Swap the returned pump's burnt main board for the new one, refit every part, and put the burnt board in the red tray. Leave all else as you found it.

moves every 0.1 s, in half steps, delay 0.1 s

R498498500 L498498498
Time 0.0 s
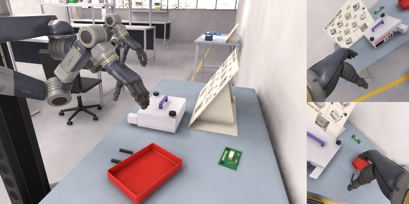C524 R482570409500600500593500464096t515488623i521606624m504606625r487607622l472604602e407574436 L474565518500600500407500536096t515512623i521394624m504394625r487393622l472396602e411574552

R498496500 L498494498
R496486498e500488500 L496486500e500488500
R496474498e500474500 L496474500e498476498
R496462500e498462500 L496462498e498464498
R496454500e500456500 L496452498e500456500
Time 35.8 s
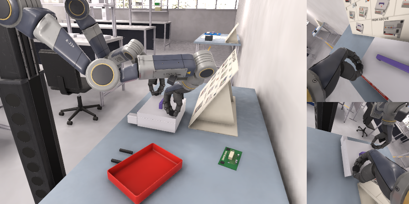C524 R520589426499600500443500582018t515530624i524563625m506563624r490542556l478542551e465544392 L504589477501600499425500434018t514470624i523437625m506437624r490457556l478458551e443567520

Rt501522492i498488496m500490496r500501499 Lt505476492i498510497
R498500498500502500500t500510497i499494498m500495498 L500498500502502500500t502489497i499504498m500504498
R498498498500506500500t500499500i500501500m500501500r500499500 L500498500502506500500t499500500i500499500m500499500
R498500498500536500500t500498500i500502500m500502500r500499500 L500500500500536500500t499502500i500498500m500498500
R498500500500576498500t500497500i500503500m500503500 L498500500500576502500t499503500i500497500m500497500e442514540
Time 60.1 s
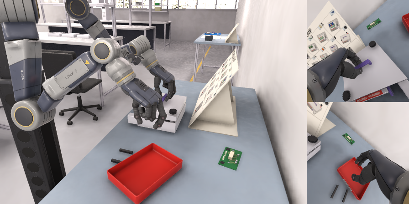C524 R497577384500600500595500468037t515521624i524572625m507573625r490540566l479539559e410572389 L513585452500600499405501532009t515465624i523441625m506440625r490457556l478458551e453560527

hold
hold
hold
L496498503
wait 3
L498470500e521486503
L499444506e531476505
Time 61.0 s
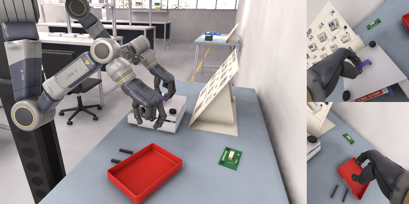C524 R497577384500600500595500468037t515521624i524572625m507573625r490540566l479539559e410572389 L512585452500600499405500532009t515465624i523441625m506440625r490457556l478458551e454559527

L506446534
L514464567
L518482590
R496498503 L519492600e460506550
L522498604e458504548
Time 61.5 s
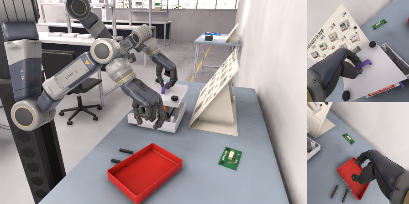C524 R497577384500600500595500468037t515521624i524572625m507573625r490540566l479539559e410572389 L516575467500600499405501532009t515465624i523441625m506440625r490457556l478458551e450558536

L522498604e458504542
L522498602e462502537
L522498602500500498500e465498534
L522498602e469494534
L522498602e475492531
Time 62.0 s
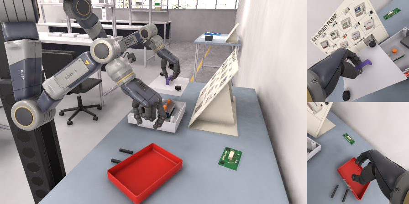C524 R497577384500600500595500468037t515521624i524572625m507573625r490540566l479539559e410572389 L522575495501600499405502532009t515465624i523441625m506440625r490457556l478458551e439558546

L522498602e481488530
L522498602e487486529
L522498602e491484528
L521500600500500498500e493484528
L521512596e494486521
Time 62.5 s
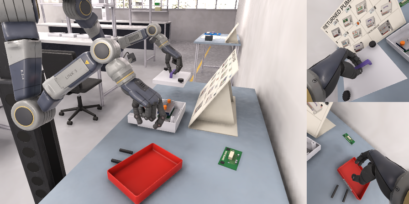C524 R497577384500600500595500468037t515521624i524572625m507573625r490540566l479539559e410572389 L529575523501600499405502533009t515465624i523441625m506440625r490457556l478458551e435555554

L517530586e494492511
L512552557e489504498
L505572528t502486495m500508496e487516486
L499582506e486522478
L498580498e488522478
